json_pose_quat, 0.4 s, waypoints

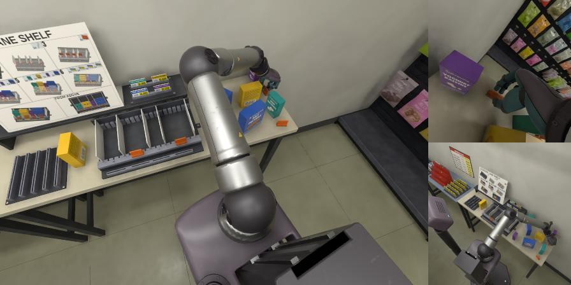R 521 -441 3, 0 0 -100, -15 -99 0, 16, tips 15 31 124, 23 62 126, 6 62 125, -10 40 66, -21 39 60. Base. Camera 3 120 694, 45 -24 -86, -47 -88 0
{"arm": {"position": [0.521, -0.441, 0.003], "rotation": [0.000, 0.997, -0.075, -0.002], "gripper": 0.016, "thumb": [0.015, 0.031, 0.124], "index": [0.023, 0.062, 0.126], "middle": [0.006, 0.062, 0.125], "ring": [-0.010, 0.040, 0.066], "little": [-0.021, 0.039, 0.060]}, "base": [0.000, 0.000, 0.000]}

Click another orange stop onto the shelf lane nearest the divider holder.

{"arm": {"position": [0.521, -0.441, -0.005], "rotation": [0.002, 0.997, -0.080, 0.002], "gripper": 0.000, "thumb": [0.015, 0.038, 0.124], "index": [0.023, 0.052, 0.126], "middle": [0.006, 0.053, 0.125]}}
